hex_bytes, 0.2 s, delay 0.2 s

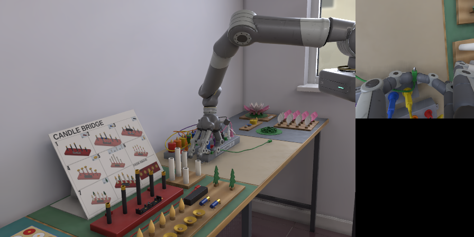R 124 526 1517, -3 96 -27, -71 -21 -67, 7, tips 0 -17 157, 30 105 172, 0 14 160, -30 94 176. Base. Camera 570, -1 23 97, 100 4 0

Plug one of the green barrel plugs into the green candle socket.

7E57DD88880592B7EDFFF800800800800800800800800800800800800800800800
